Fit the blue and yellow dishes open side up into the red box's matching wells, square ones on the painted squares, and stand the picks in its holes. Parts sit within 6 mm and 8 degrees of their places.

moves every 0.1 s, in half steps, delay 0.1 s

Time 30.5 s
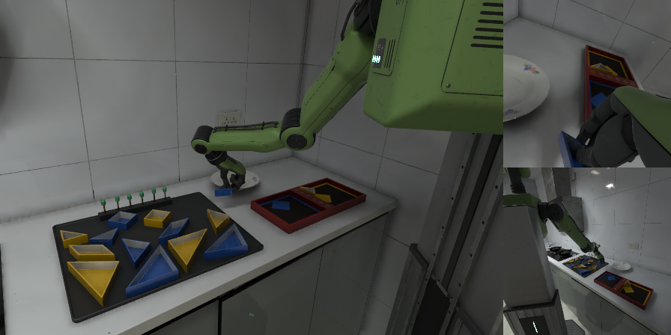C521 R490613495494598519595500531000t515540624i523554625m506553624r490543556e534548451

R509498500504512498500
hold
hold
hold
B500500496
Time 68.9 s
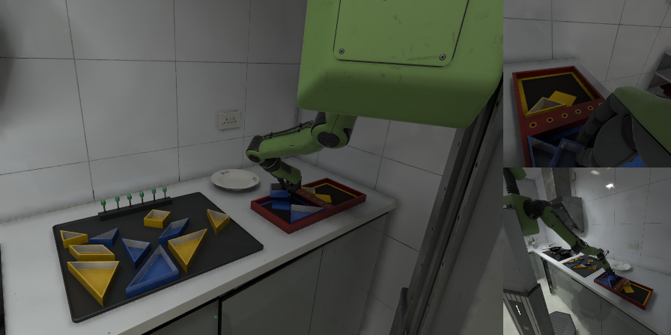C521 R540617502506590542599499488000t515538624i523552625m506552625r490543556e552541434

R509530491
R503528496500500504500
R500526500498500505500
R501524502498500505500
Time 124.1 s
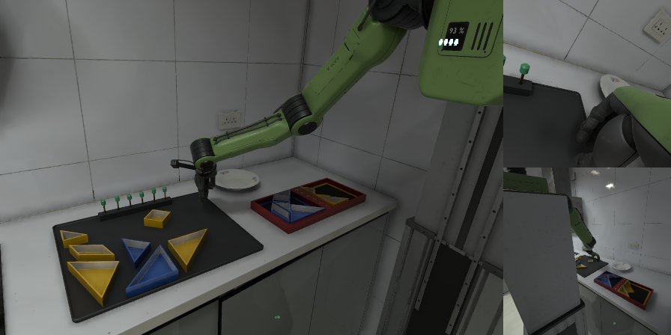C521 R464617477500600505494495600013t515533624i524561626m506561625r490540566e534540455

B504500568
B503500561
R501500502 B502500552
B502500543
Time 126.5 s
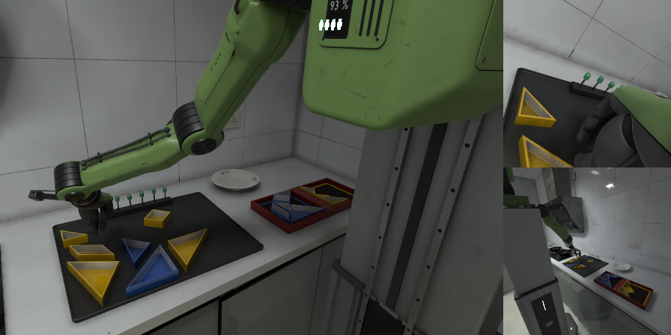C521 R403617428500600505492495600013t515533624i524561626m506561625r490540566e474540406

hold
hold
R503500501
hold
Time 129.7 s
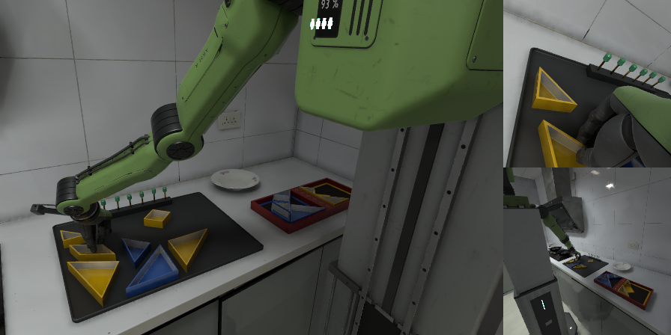C521 R402630427500600495492505600000t515539624i523552625m506553625r490541562e466540398

Rm500494497r500500497
hold
R499496498r500501498
R499490498502500499500
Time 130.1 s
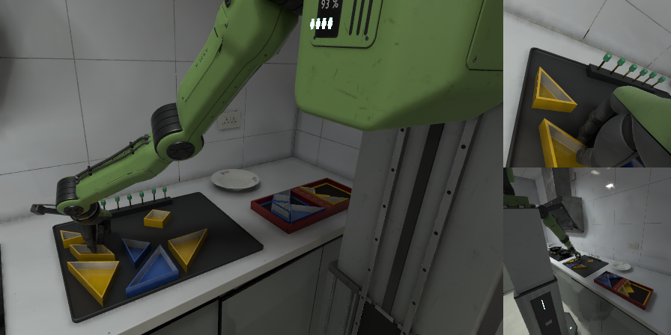C521 R402630427500600495492505600000t515539624i523552625m506552625r490541558e467540398

R499482498504500500500
R499472498504500500500r500501499
R501458497507500501500
R501440497510500502500
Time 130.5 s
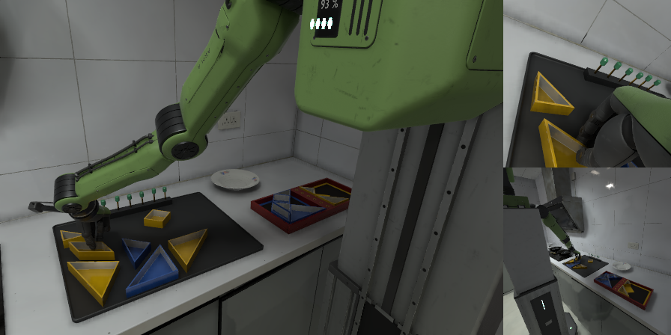C521 R402627426500600497492503600000t515539624i523552625m506552625r490542557e469540400

R503438510512490501500t501513495r499501499
R505454529513470503500
R512472541513454503500
R516480541511446504500
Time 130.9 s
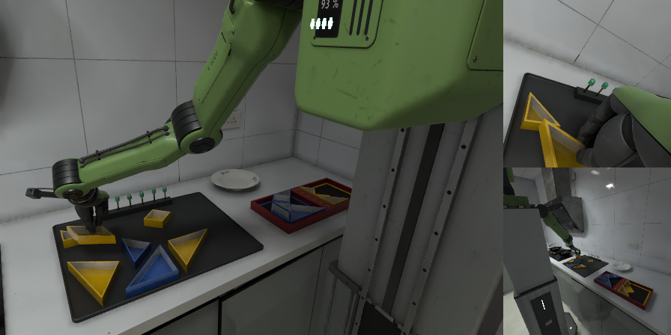C521 R403615430498600507478493597000t515539624i523552625m506552625r489543556e479538413

R519486533510444502500
R525494523507444501500
R533500517503444501500
R541506515499442498500
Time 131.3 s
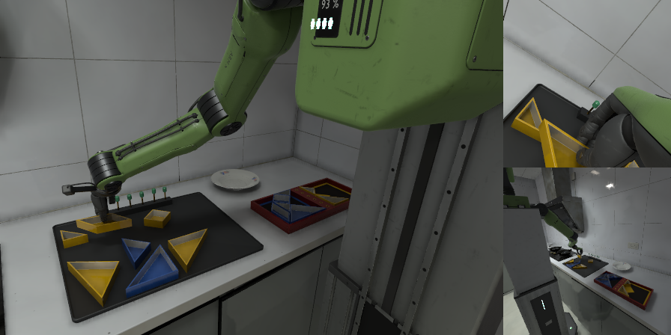C521 R406612437494599512446487583000t515539624i523552625m506552625r489543556e487533424

R550510515496442496500
R560510517492444493500
R571506516492446488500
R579502514490448485500
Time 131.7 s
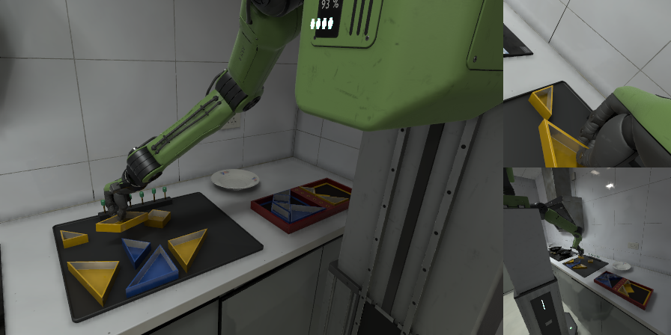C521 R416614440493600506417490555000t515539624i523552625m506552625r489543556e495520437

R580498511490452480500
R576494509492458479500
R563492504495464480500
R549490500496472484500
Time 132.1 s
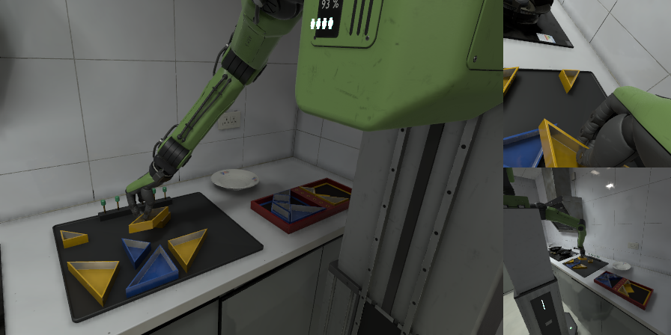C521 R434614443506600499402506520000t515539624i523552625m506552625r489543556e496503446

R533492499499482489500
hold
hold
R500498500500500500500
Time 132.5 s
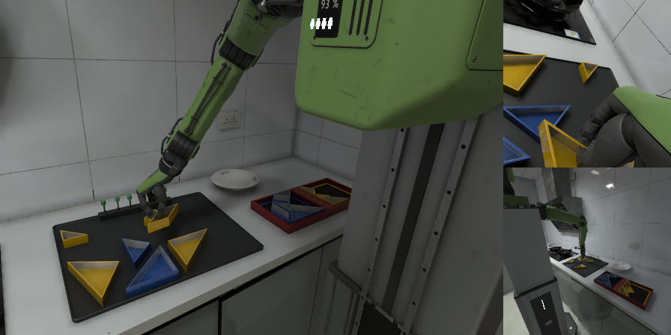C521 R440613443513599499401513509000t515539624i523552625m506552625r489543556e495499447

hold
hold
B497500502
B488500508
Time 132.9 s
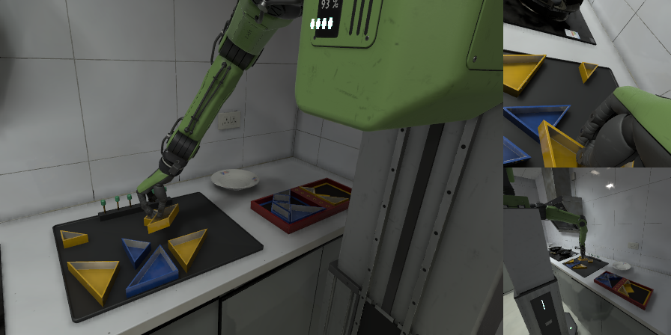C521 R440613443513599499401513509000t515539624i523552625m506552625r489543556e495499448

B474500517
B460499527
B449498534
R505496502 B442498538
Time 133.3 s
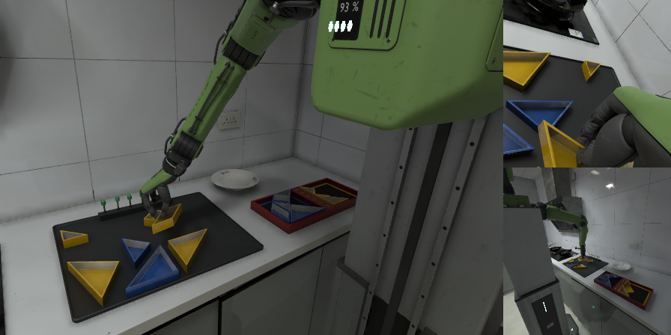C521 R444613443513599500401513504000t515539624i523552625m506552625r489543556e500499452

R502498499 B437498540
R499500498 B436497541
B437497541
B442498536
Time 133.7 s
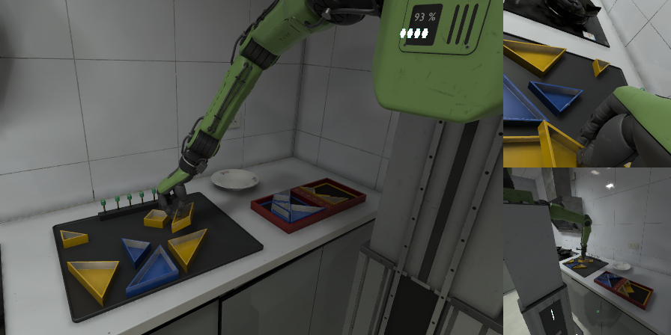C521 R455613445513599502401513492000t515539624i523552625m506552625r489543556e509499460

B450498530
B461499525
R496500497 B473499517
R496500497 B487499507
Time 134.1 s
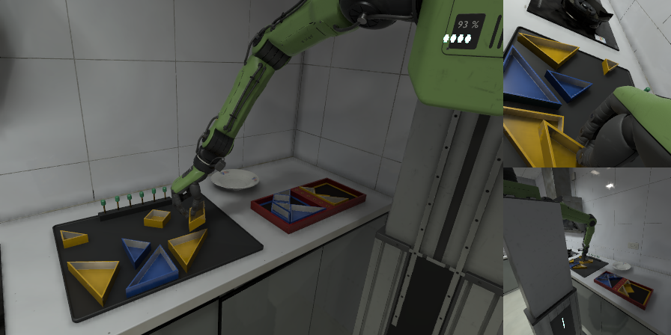C521 R463612447512599502402512484000t515539624i523552625m506552625r489543556e514499465

B497499498
Rt500513496i499494498 B501499488
R499500498 B501499478
B501499469
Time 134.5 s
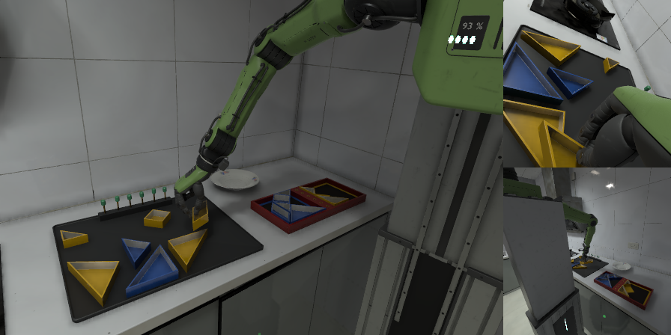C521 R465613449513599503402513485000t515538624i523552625m506552625r489543556e518499468

R504500504 B500499460
B500499452
R501500502 B500499444
B500499437
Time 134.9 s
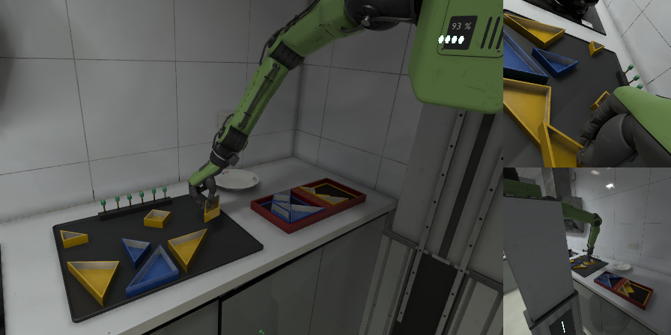C521 R473613463513599501401513495000t514538624i523552625m506552625r489543556e527499475

B500499432
B500499426
R503498501500502500500 B500499421
B500499418
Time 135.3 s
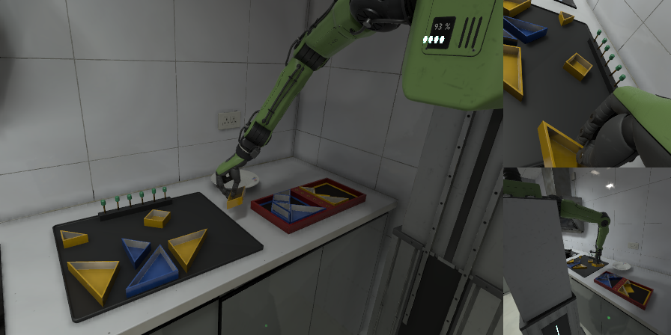C521 R492613485513599499402513514000t514538624i523552625m506552625r489543556e547499486

R502498499500500500500 B500499417
B500499415
B500499415
B500499415
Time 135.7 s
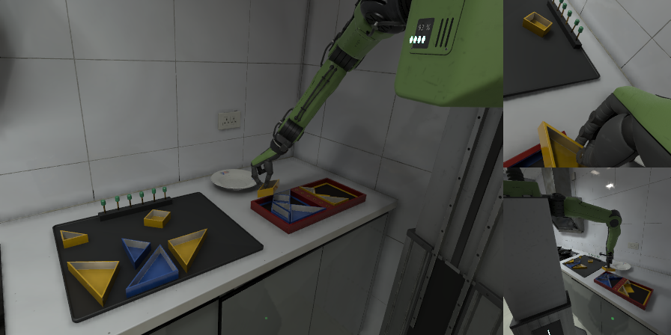C521 R521613506512599495408513538000t514538624i523552625m506552625r489543556e575499494

B500499418
B499499421
B499499426
B499499430
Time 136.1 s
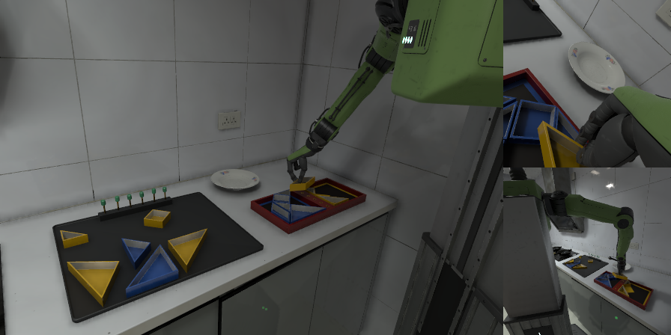C521 R558613520511599492421513561000t514538624i523552625m506552625r489543556e610499494

B500499436
R497498499 B500499444
B500499452
B499499460
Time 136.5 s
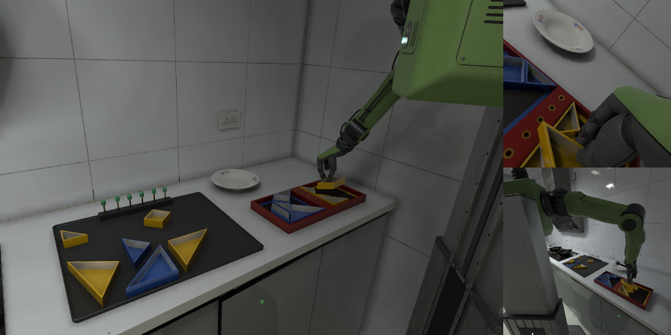C521 R584613524509599491434513574000t514538624i523552625m506552625r489543556e629499490

B499499468
B499499477
B500499486
R496498500
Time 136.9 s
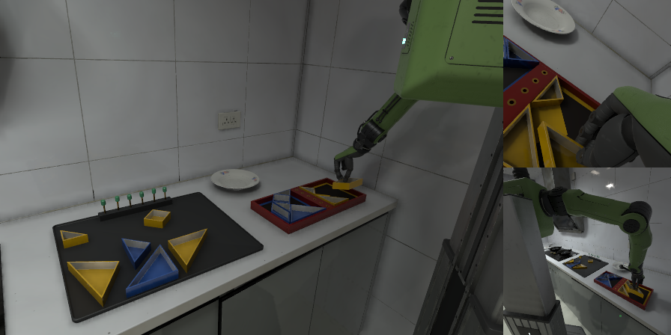C521 R596613524508599490440513579000t514538624i523552625m506552625r489543556e637499487

hold
hold
R501500497
hold
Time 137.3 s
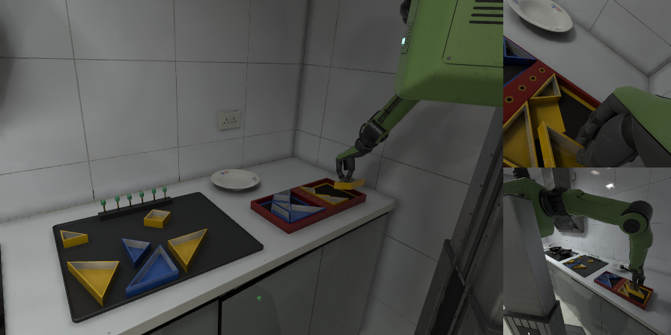C521 R597612525508599490440513579000t514538624i523552625m506552625r489543556e637499487

hold
hold
R498510505504500503500 B500500500
R498522510507500505500
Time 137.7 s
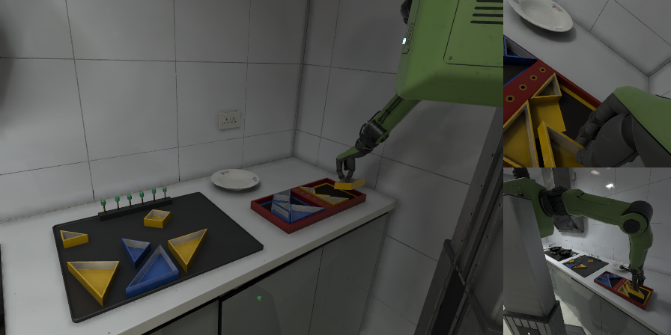C521 R597613524508599490440513579000t514538624i523552625m506552625r489543556e637499487

R497532508508502507500
R496536504508502507500
R496534502506500504500
R498528501505500502500
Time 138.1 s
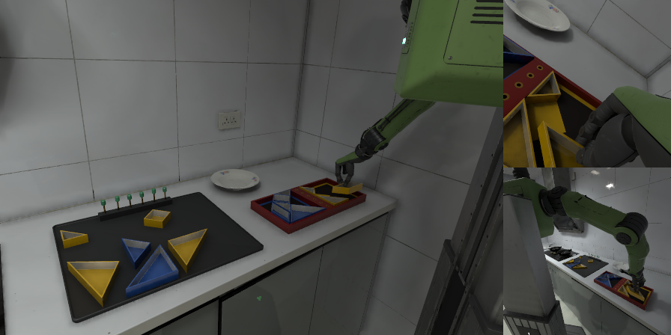C521 R597619526504600495441506580000t514538624i523552625m506552625r489543556e640509480

R500526500504500503500
R499524498504500503500
R503520496
R504516496
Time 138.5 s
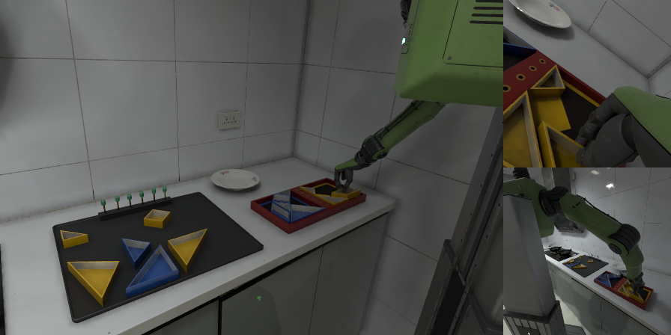C521 R596625526502600498440502580000t514538624i523552625m506552625r489543556e639518474

R507508496
R506502495
R507500496499500498500
R506500495
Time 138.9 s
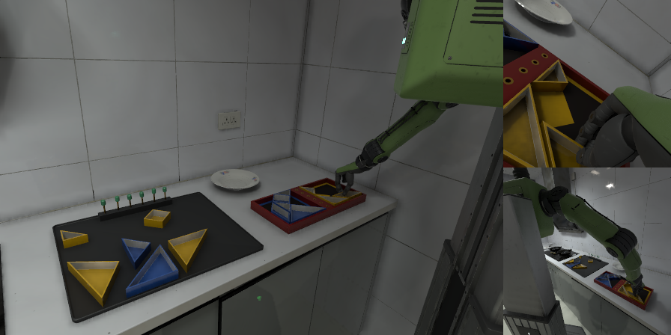C521 R598627525502600498440502580000t514538624i523552625m506552625r489543556e639519474

R504502496
R503504496
hold
R500500500
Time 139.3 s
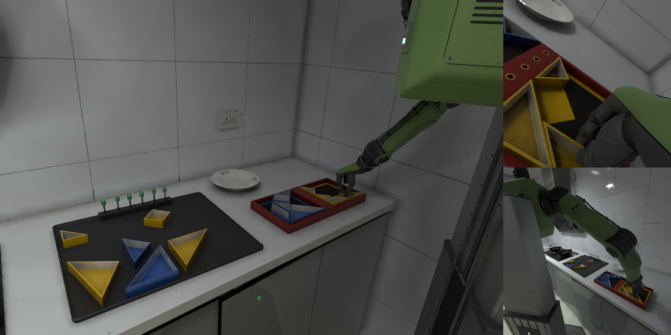C521 R599627525502600498440503580000t514539624i523552625m506552625r489543556e639520473

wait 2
Rt501507498i500497499m500497499
Rt500501500i500501500m500499500
Rt500499500i500502500m500502500
Rt500498500i500503500m500503500
R500502500t500496500i500504500m500504500
